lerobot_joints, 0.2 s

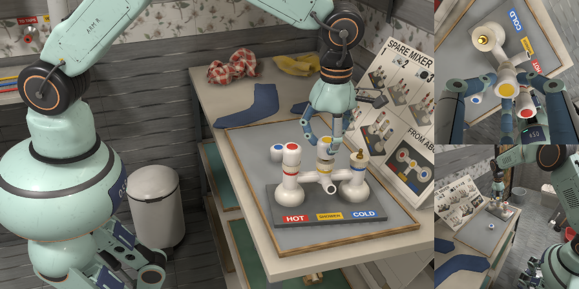R joints 9 35 76 1 62 138, 571 -94 176, 0 0 -100, -85 -53 0, 36, tips 0 -25 146, 22 13 146, -23 14 146. Torso joints 280. Base. Camera 366 -806 645, -4 84 -54, 100 1 -6
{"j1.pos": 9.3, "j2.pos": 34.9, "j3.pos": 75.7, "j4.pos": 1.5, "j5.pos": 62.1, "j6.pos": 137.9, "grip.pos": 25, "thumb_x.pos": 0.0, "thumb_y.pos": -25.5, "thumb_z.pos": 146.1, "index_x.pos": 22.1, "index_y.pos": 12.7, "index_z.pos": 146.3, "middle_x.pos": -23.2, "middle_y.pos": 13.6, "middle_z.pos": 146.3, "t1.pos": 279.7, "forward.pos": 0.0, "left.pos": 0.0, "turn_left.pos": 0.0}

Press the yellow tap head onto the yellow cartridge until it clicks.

{"j1.pos": 9.3, "j2.pos": 35.4, "j3.pos": 76.3, "j4.pos": 1.5, "j5.pos": 60.9, "j6.pos": 137.9, "grip.pos": 15, "thumb_x.pos": 0.0, "thumb_y.pos": -16.7, "thumb_z.pos": 143.3, "index_x.pos": 10.6, "index_y.pos": 6.2, "index_z.pos": 141.5, "middle_x.pos": -11.6, "middle_y.pos": 7.0, "middle_z.pos": 141.7, "t1.pos": 279.7, "forward.pos": 0.0, "left.pos": 0.0, "turn_left.pos": 0.0}
